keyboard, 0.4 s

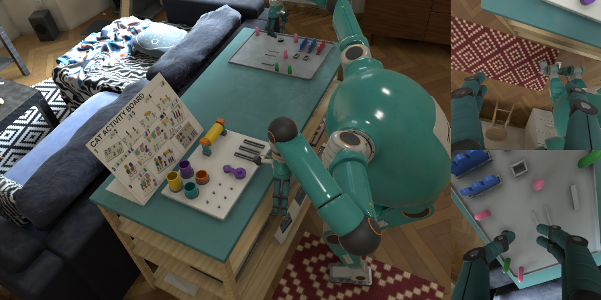R 106 1023 1724, -1 100 -2, -77 -1 -64, 34, tips 0 -26 146, 12 25 147, -12 25 147. L 41 916 693, 0 100 0, 30 0 95, 126, tips 0 75 145, 12 -74 147, -12 -74 147. Base. Camera 1923, -11 72 69, 99 14 0

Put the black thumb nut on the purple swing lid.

R> d15 f18 w57 q8
